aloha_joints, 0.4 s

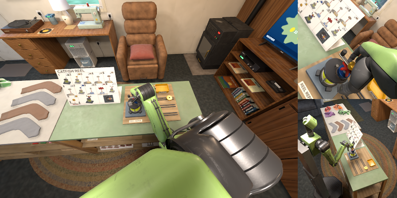R joints 6 0 127 -96 1, 469 -155 203, 1 0 -100, 100 -1 1, 44, tips 15 9 124, 16 93 125, 7 43 74, -10 40 66. Torso joints 816. Base. Head -31 56. Camera 113 -35 759, 48 -29 -83, -51 -86 0
[0.105, 0.005, 2.223, -1.675, 0.016, 0.46, 0.015, 0.009, 0.124, 0.016, 0.093, 0.125, 0.007, 0.043, 0.074, -0.010, 0.040, 0.066, 0.816, 0.000, 0.000, 0.000, -0.539, 0.974]

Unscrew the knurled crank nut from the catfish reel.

[0.080, 0.068, 2.252, -1.689, 0.117, 0.38, 0.015, 0.009, 0.124, 0.016, 0.077, 0.125, 0.007, 0.043, 0.074, -0.010, 0.040, 0.065, 0.816, 0.000, 0.000, 0.000, -0.537, 0.973]
